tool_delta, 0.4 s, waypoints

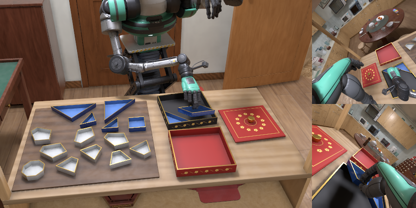R 178 893 1218, 6 96 -28, 21 -29 -93, 0, tips 16 40 124, 23 53 125, 7 53 125, -10 43 56, -22 42 51. L 203 491 1351, 0 100 0, -36 0 93, 96, tips 15 12 123, 21 -106 124, 4 -106 125, -13 -107 122, -28 -104 102. Base. Camera 965, 0 59 81, 100 0 0

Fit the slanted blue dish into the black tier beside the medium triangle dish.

R499495515498499498500t503517493i498490496m498492495r500499500l501500500 L500500500 B500500500
